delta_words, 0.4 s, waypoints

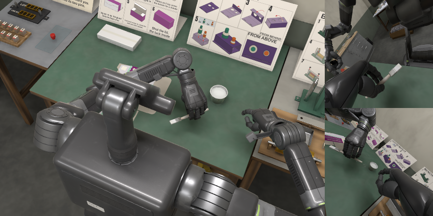R 324 1015 655, -9 98 18, -15 -19 97, 0, tips 32 78 95, 28 109 122, 5 40 64, -10 38 59, -22 37 54. L 119 1066 751, 8 100 0, -37 3 93, 8, tips 15 -34 125, 21 -58 125, 4 -56 124, -13 -51 121, -28 -54 109. Base. Camera 1976, 1 81 59, 100 -1 0

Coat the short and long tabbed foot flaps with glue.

R right 0 tipaway 0t500500501i500500500m500500500r500500500l500500500 L right 26 down 45 near 9 cw 5 tipleft 4 close 8t501488497i500506498m500504498r500500500 B500500500
